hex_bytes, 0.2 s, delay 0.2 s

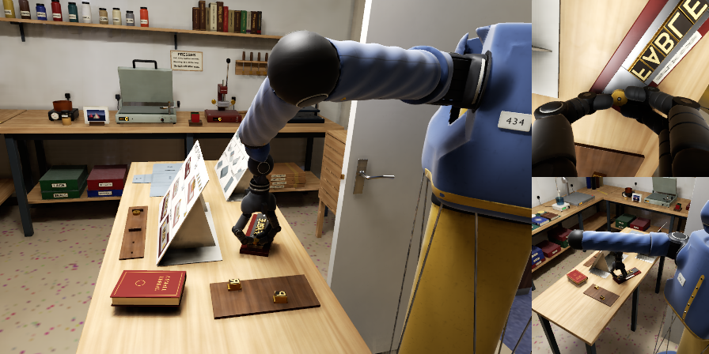R 4 593 995, 0 100 1, 91 -1 42, 13, tips 0 -22 158, 15 15 160, -15 11 160. Base. Camera 624, 2 35 94, 100 -6 0

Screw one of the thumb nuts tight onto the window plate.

8197FA7FF8107F6987FFF8007E980F80081680D800813812800800800
